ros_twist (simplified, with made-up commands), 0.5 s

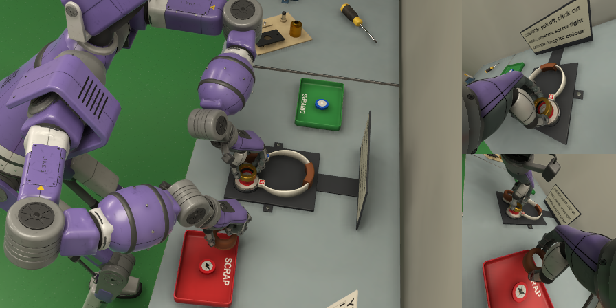R 429 -245 83, -1 0 -100, 71 70 -1, 48, tips 16 15 124, 24 79 125, 6 79 125, -10 43 56. L 448 -25 58, 0 0 -100, -74 -67 0, 38, tips 15 -20 124, 25 -72 125, 6 -73 125, -10 -43 56. Base. Camera 556 -1113 1274, -9 68 -73, 99 17 3

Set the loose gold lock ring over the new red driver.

right_twist: {linear: {x: 0.000, y: 0.000, z: 0.000}, angular: {x: 0.00, y: 0.00, z: 0.00}}
right_gripper: {position: 0.033}
right_thumb: {thumb_x: 0.000, thumb_y: 0.000, thumb_z: 0.000}
right_index: {index_x: 0.000, index_y: 0.000, index_z: 0.000}
right_middle: {middle_x: 0.000, middle_y: 0.000, middle_z: 0.000}
right_ring: {ring_x: 0.000, ring_y: 0.000, ring_z: 0.000}
left_twist: {linear: {x: 0.000, y: 0.000, z: -0.021}, angular: {x: 0.00, y: 0.00, z: 0.00}}
left_gripper: {position: 0.023}
left_thumb: {thumb_x: 0.000, thumb_y: 0.000, thumb_z: 0.000}
left_index: {index_x: 0.000, index_y: 0.000, index_z: 0.000}
left_middle: {middle_x: 0.000, middle_y: 0.000, middle_z: 0.000}
left_ring: {ring_x: 0.000, ring_y: 0.000, ring_z: 0.000}
cmd_vel: {linear: {x: 0.000, y: 0.000}, angular: {z: 0.000}}
